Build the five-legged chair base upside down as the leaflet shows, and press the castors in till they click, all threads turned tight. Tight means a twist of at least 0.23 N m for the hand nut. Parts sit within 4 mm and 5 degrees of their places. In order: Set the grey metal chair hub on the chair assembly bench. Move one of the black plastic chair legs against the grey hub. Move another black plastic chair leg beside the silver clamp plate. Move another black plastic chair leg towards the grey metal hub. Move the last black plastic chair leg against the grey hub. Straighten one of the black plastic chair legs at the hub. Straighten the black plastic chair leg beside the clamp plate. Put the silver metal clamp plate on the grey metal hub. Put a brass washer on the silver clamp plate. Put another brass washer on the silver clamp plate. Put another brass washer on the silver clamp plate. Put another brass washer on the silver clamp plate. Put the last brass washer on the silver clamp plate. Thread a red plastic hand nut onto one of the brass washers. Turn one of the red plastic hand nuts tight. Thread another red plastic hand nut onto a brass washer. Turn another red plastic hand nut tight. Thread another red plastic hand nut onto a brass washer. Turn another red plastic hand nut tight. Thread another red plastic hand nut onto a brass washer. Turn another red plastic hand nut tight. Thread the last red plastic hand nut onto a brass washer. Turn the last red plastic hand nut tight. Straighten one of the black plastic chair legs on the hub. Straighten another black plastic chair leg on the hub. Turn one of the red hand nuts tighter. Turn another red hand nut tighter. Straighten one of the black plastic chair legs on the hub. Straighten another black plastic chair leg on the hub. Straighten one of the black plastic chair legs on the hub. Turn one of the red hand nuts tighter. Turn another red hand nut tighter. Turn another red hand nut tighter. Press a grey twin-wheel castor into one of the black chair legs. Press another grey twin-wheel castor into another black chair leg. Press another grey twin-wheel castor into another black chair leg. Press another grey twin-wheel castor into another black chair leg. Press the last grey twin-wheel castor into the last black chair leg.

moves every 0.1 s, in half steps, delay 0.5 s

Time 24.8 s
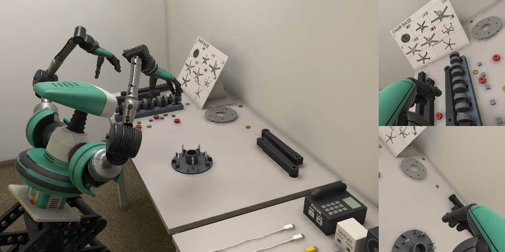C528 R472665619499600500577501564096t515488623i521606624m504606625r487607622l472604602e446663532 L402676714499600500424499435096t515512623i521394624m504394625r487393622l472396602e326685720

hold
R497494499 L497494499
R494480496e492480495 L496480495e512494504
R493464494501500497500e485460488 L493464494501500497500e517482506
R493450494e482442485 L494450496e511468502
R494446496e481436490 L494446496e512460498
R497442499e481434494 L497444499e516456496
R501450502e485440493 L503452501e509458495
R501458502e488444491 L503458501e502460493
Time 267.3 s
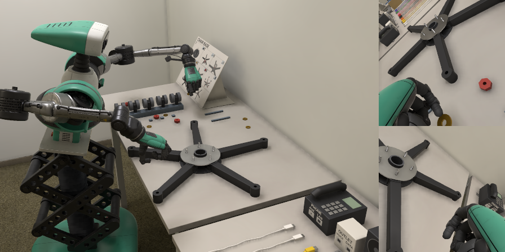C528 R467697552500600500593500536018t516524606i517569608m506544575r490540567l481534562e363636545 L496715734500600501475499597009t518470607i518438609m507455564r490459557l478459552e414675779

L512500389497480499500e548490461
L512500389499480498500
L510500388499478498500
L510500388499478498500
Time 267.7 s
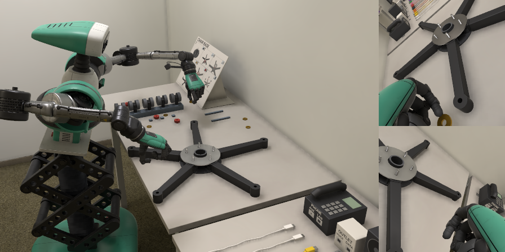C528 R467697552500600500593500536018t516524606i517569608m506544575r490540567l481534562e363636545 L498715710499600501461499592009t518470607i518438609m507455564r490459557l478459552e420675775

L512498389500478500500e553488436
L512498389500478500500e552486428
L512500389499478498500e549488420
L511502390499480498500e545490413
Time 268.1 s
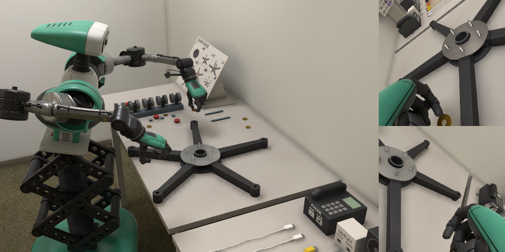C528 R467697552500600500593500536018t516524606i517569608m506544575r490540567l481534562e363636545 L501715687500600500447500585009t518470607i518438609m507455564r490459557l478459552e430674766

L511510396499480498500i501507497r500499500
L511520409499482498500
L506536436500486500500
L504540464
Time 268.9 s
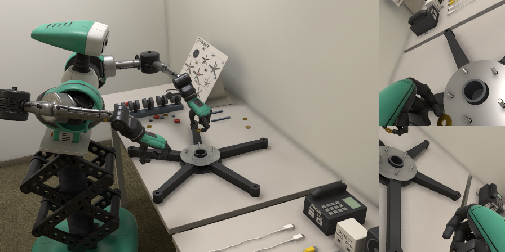C528 R467697552500600500593500536018t516524606i517569608m506544575r490540567l481534562e363636545 L505717641500600500424500565009t518470607i518438609m507455564r490458557l478459552e450671734

hold
hold
hold
L501500502
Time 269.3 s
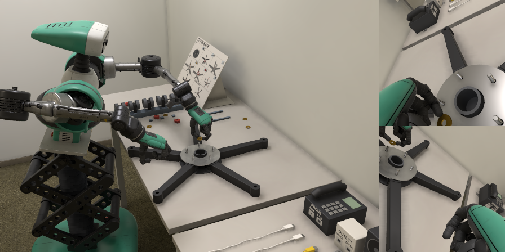C528 R467697552500600500593500536018t516524606i517569608m506544575r490540567l481534562e363636545 L506722636500600499422500563009t518470607i518438609m507455564r490458558l478459552e451674730

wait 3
L496512506
L491524510
L491526510
L496518506
L499514503
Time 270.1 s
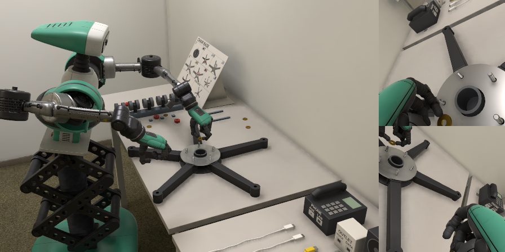C528 R467697552500600500593500536018t516524606i517569608m506544575r490540567l481534562e363636545 L506722637500600499422501562009t518470607i518438609m507455564r490458558l478459552e451674730

L500510500e500498500
L500506500
hold
hold
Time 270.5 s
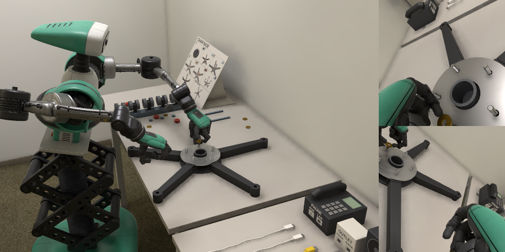C528 R467697552500600500593500536018t516524606i517569608m506544575r490540567l481534562e363636545 L504727638500600499422501562009t518470607i518438609m507455564r490458558l478459552e450676731

hold
L500508500
L500516500
L498520501
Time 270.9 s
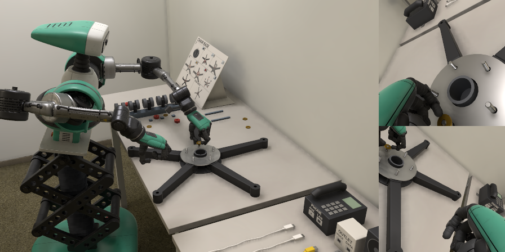C528 R467697552500600500593500536018t516524606i517569608m506544575r490540567l481534562e363636545 L504729639500600499422500562009t518470607i518438609m507455564r490458558l478459552e450676732

L500518500
L500512500
hold
hold
L498500501t499498499i501505497
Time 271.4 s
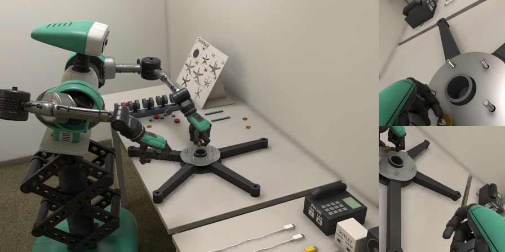C528 R467697552500600500593500536018t516524606i517569608m506544575r490540567l481534562e363636545 L504730638500600499422500562009t518470607i518438609m507455564r490458558l478459552e450677732

Lt500499500i501502499
Lt500501500i500499500
Lt500502500
Lt500503500i499498500
Lt500503500i499496500m500500501
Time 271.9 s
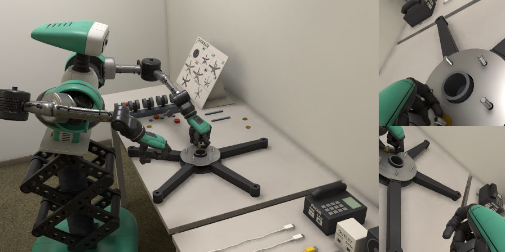C528 R467697552500600500593500536018t516524606i517569608m506544575r490540567l481534562e363636545 L504733638500600499422501562009t518470607i518438609m507455564r490458558l478459552e450678731

Lt499507500i499491499m500501505r500500503l501502502
Lt499505499m500500506r500500504l501503503
Lm500500506r500500504l500501505
Li500499500m500500505r500500503l500500504
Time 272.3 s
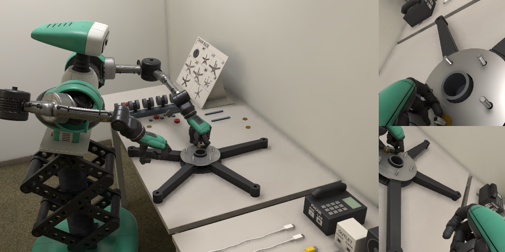C528 R467697552500600500593500536018t516524606i517569608m506544575r490540567l481534562e363636545 L504733638500600499422500562010t518471607i518437609m507455564r490458558l478459552e450678731

hold
Lm500501502r500500502l500500502
L500496500
L500482500r500501501l501500502
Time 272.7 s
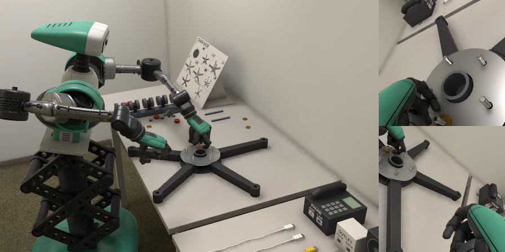C528 R467697552500600500593500536018t516524606i517569608m506544575r490540567l481534562e363636545 L504733638500600499422501562021t517478607i517429608m507456569r490458561l479461555e450678732

L500464500r500501501l501500501
L500448500
L500442500r500501501
L500448500502500499500e504470499
L500458500r500501501e503472497
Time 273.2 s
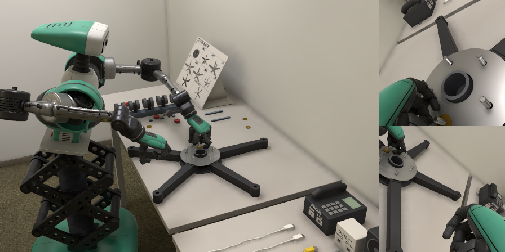C528 R467697552500600500593500536018t516524606i517569608m506544575r490540567l481534562e363636545 L504733639500600499422501562021t517478606i517428608m507457574r490458564l478461559e450678732

L497476499
hold
hold
hold
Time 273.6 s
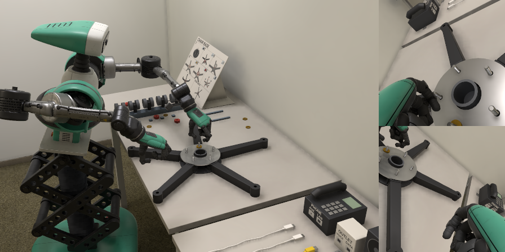C528 R467697552500600500593500536018t516524606i517569608m506544575r490540567l481534562e363636545 L504724639500600499422501562021t517478606i517428608m507457574r490459565l479461559e450674732

hold
Lt501501504i500497506m499500505
Lt501510514i501486515m498495523
Lt501522517i501474516m498472544
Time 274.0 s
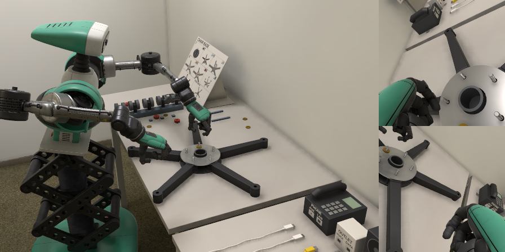C528 R467697552500600500593500536018t516524606i517569608m506544575r490540567l481534562e363636545 L504718638501600500422500562021t517478606i517428608m507457574r490460566l479461559e451671732

Lt500529511i506476509m501448542
Lt499523503i502484501m502449525
Lt498512499i505493499m501465506
Lt498504499i503497499m500483500
hold
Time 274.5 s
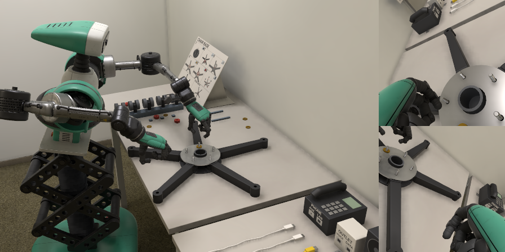C528 R467697552500600500593500536018t516524606i517569608m506544575r490540567l481534562e363636545 L504718638501600500422500562033t518485617i517417620m504455591r490460566l479461559e451671732

Lt499501500
hold
hold
L492486496501506502500t500497501i500507501m500503500
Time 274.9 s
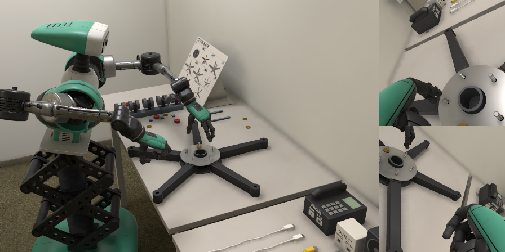C528 R467697552500600500593500536018t516524606i517569608m506544575r490540567l481534562e363636545 L504718638501600500422500562096t516511623i522394624m506398626r490460566l479461559e451671732

L485474493501510502500t500492501i500513501m500509500
L484470491500510500500t500487501i500515501m500512500
L485476493500508500500t500488500i500513500m500512500
L492486496t500488500i500512500m500512500
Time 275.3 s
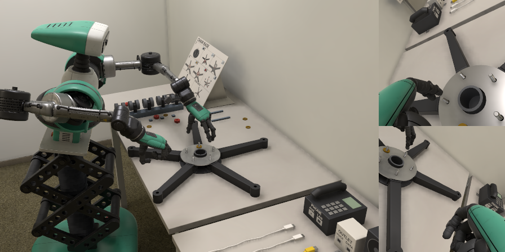C528 R467697552500600500593500536018t516524606i517569608m506544575r490540567l481534562e363636545 L504718638501600500422500562096t515513623i524394624m506394625r490460566l479461559e451671732

L497494499t500487500i500505500m500512500
Lt500493500i500504500m500506500
Lt500495500m500505500
Li500502500m500501500
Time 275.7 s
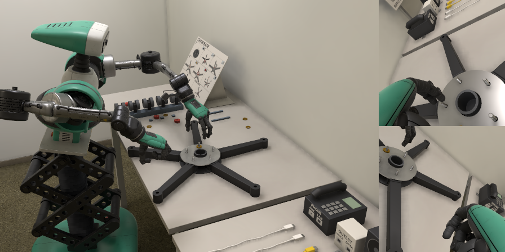C528 R467697552500600500593500536018t516524606i517569608m506544575r490540567l481534562e363636545 L502713637500600500426500567080t515502624i524410625m506404625r490460566l479461559e451669732

Lt500493500i500504500m500503500r500500497l500500498
Lt500499500i500501500m500501500r500499500l500500501 B499499500
Lt500496500i500502500m500504500r500500499l500500499 B498496501
Lt500502500i500498500m500501500r500500501l500500501 B495492503
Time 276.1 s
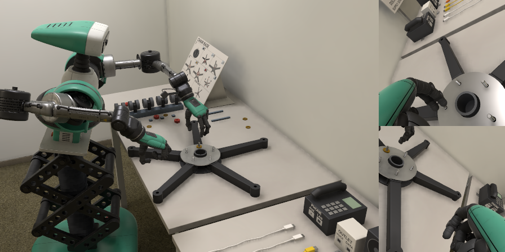C528 R467697552500600500593500536018t516524606i517569608m506544575r490540567l481534562e363636545 L501712637500600500427500568058t515489624i524418625m506416625r490460566l479461559e451669732

Lr500500501 B493488505
B490483507
B488479508
B485475510
B484471511
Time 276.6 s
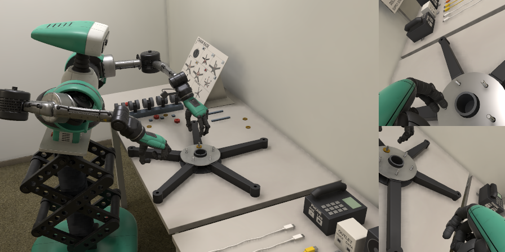C528 R467697551500600500593500536018t516524606i517569608m506544575r490540567l481534562e363636544 L501712636500600500427500568050t515485624i524421625m506419625r490460565l479461559e450669731

B482468513
B480465513
B478462514
B476460516
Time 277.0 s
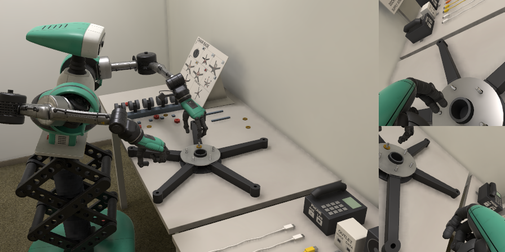C528 R466697547500600500593500537018t516524606i517569608m506544575r490540567l481534562e362636537 L498712633500600500426500567052t515486624i524420625m506420625r490460566l478461560e446669726

B475458517
B475456517
B475454517
B474454518
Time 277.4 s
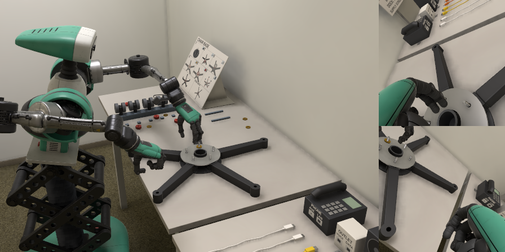C528 R464697536500600500591500541018t516524606i517569608m506544575r490540567l481534562e360636523 L493712622500600500423500564052t515486624i524419625m506420625r490460566l478461560e437669714

B473454518
R498498501 B473454518
B474455517
B475456517
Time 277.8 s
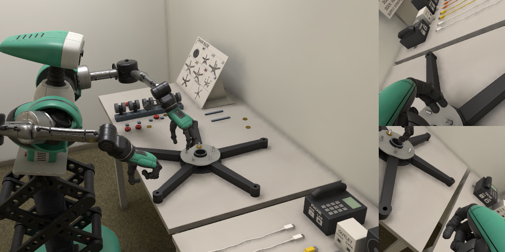C528 R461696522500600500589500545018t516524606i517569608m506544575r490540567l481534562e358636504 L486712610500600500420500560052t515486624i524419625m506420625r490460566l478461560e426669699

B476457516
B477459516
B478462515
B479464514
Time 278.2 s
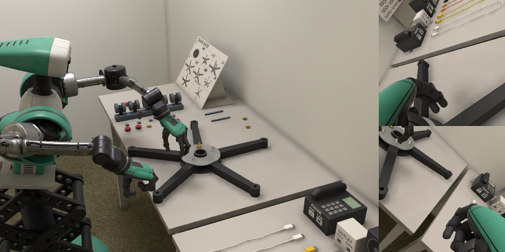C528 R459697508500600500587500549018t516524606i517569608m506544575r490540567l481534562e357636483 L480712597500600500417500556052t515486624i524419625m506420625r490460566l478461560e415669681

B481467513
B483471511
B485474510
B487478508
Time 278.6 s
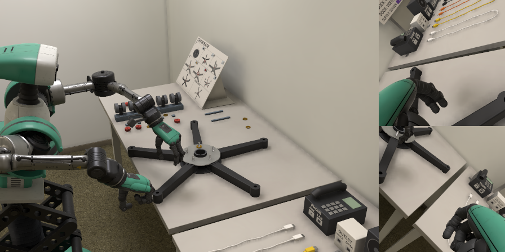C528 R458697493500600500584500554018t516524606i517569608m506544575r490540567l481534562e358636464 L475712583500600500415500552052t515486624i524419625m506420625r490460566l478461560e406669664

B489482507
B492487505
B495491504
B497495502
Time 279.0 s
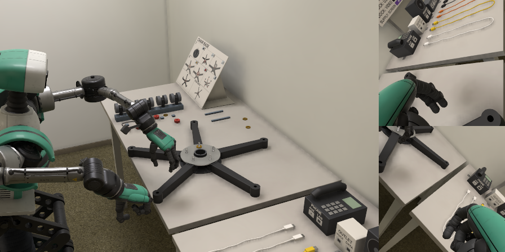C528 R458697480500600500582500557018t516524606i517569608m506544575r490540567l481534562e359636448 L471712571500600501412500548052t515486624i524419625m506420625r490460566l478461560e399669651

hold
hold
L497502499
L492520490500504500500
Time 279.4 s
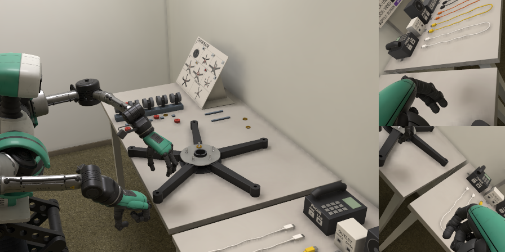C528 R458697473500600501581500559018t516524606i517569608m506544575r490540567l481534562e359636440 L469712564500600501411500546052t515486624i524419625m506420625r490460566l478461560e395669643

L488540479500510500500
L485548476500512500500
L486542480499510498500
L491522486
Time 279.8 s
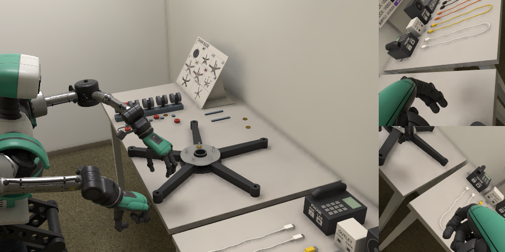C528 R458697473500600500581500559018t516524606i517569608m506544575r490540567l481534562e359636439 L468712564500600500411500546052t515486624i524419625m506420625r490460566l478461560e395669642

L496508495
hold
hold
L498518507
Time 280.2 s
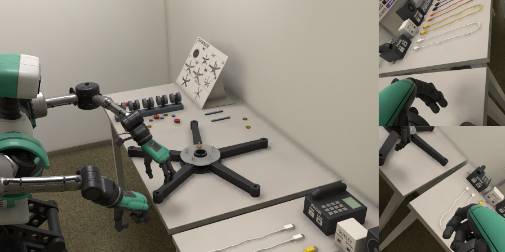C528 R458697473500600500581500559018t516524606i517569608m506544575r490540567l481534562e359636439 L466719560500600500414499551052t515486624i524419625m506420625r490460566l478461560e395672641

L498538511501500502500
L498548511
L498544507e497516503
L499542503e498512501
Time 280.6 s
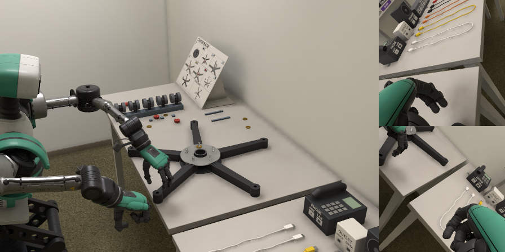C528 R458697473500600500581500559018t516524606i517569608m506544575r490540567l481534562e359636439 L465722559500600500415500553052t515486624i524419625m506420625r490460566l478461560e395674641

L501538502
L500522500
hold
hold
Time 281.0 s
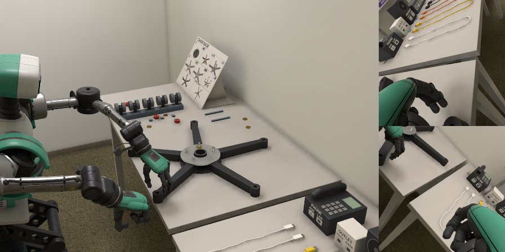C528 R458697473500600500581500559018t516524606i517569608m506544575r490540567l481534562e359636439 L465729560500600500415499553052t515486624i524419625m506420625r490460566l478461560e394677642

hold
hold
hold
L500498500
